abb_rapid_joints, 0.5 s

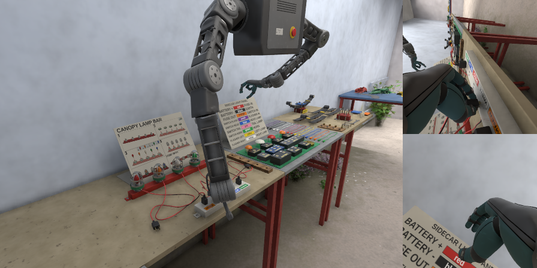R joints -35 82 -37 134 -71 -55 122, 318 -272 326, 57 10 -82, 80 15 58, 42, tips 15 18 124, 24 75 126, 6 75 125, -10 40 66. L joints -32 45 -73 44 38 78 -73, -68 391 50, 77 -3 -64, -1 100 -6, 9, tips 12 -35 123, 22 -59 125, 4 -60 125, -10 -43 56. Torso joints 671. Base. Camera -650 974 588, 71 -63 -32, -67 -74 -2
T_ROB_R: MoveAbsJ [-35.4,81.7,-36.6,134.3,-71.0,-55.0,122.3], vmax, fine, tool0;
T_ROB_R: g_MoveTo 42.1;
T_ROB_R: Set_thumb [15.1,18.0,124.5];
T_ROB_R: Set_index [23.5,75.1,125.8];
T_ROB_R: Set_middle [6.4,75.1,124.8];
T_ROB_R: Set_ring [-9.8,40.1,65.9];
T_ROB_L: MoveAbsJ [-31.6,45.1,-73.3,44.0,38.1,77.9,-73.3], vmax, fine, tool0;
T_ROB_L: g_MoveTo 9.0;
T_ROB_L: Set_thumb [12.2,-35.2,123.3];
T_ROB_L: Set_index [22.4,-58.7,125.5];
T_ROB_L: Set_middle [3.7,-59.7,125.0];
T_ROB_L: Set_ring [-10.1,-42.8,55.8];
Set_torso [671.4];
Set_base [0.0,0.0,0.0];

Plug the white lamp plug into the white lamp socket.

T_ROB_R: MoveAbsJ [-35.5,82.1,-36.6,134.5,-70.9,-55.2,122.4], vmax, fine, tool0;
T_ROB_R: g_MoveTo 41.6;
T_ROB_R: Set_thumb [14.9,17.7,124.5];
T_ROB_R: Set_ring [-9.9,40.3,65.7];
T_ROB_L: MoveAbsJ [-30.6,43.0,-73.5,40.5,37.7,78.2,-72.1], vmax, fine, tool0;
T_ROB_L: g_MoveTo 0.0;
T_ROB_L: Set_thumb [21.8,-79.3,96.2];
T_ROB_L: Set_index [19.1,-33.7,113.5];
T_ROB_L: Set_middle [5.3,-37.0,111.9];
T_ROB_L: Set_ring [-10.1,-42.9,55.8];
